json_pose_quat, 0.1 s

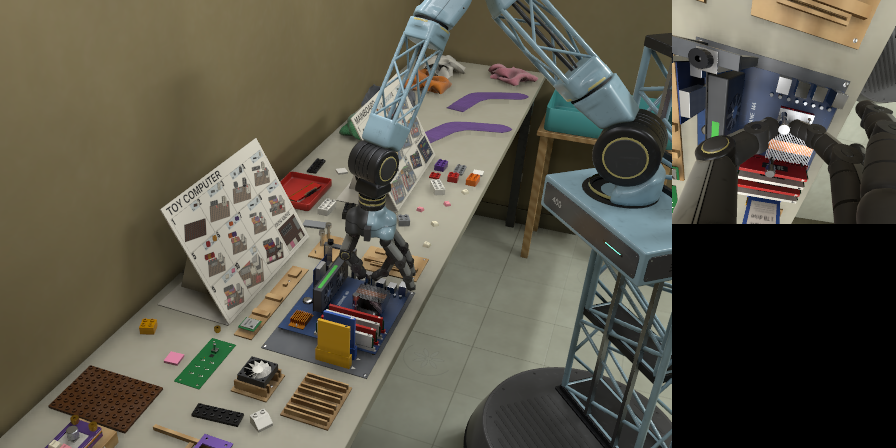R 583 -149 70, -1 0 -100, -88 47 0, 10, tips 0 -18 175, 30 94 176, 0 16 177, -30 99 174. Camera 1098 1171 1015, -27 -82 -50, -95 30 1
{"arm": {"position": [0.583, -0.149, 0.070], "rotation": [0.003, 0.513, -0.858, 0.000], "gripper": 0.010, "thumb": [0.000, -0.018, 0.175], "index": [0.030, 0.094, 0.176], "middle": [0.000, 0.016, 0.177], "ring": [-0.030, 0.099, 0.174]}}

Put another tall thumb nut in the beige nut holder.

{"arm": {"position": [0.583, -0.149, 0.071], "rotation": [0.003, 0.512, -0.859, 0.000], "gripper": 0.000, "thumb": [0.000, -0.010, 0.172], "middle": [0.000, 0.003, 0.172], "ring": [-0.030, 0.096, 0.176]}}
